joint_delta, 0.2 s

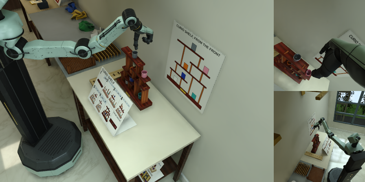R joints -22 87 48 24 -104 -29, 748 365 1300, 1 -1 -100, 45 89 0, 53, tips 19 7 149, 19 105 150, 8 52 89, -13 49 80. Torso joints 584. Base. Camera 1157 -763 2111, -25 65 -72, 92 39 4

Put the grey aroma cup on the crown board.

R504510484500509494501i500501500m500500500r500500499
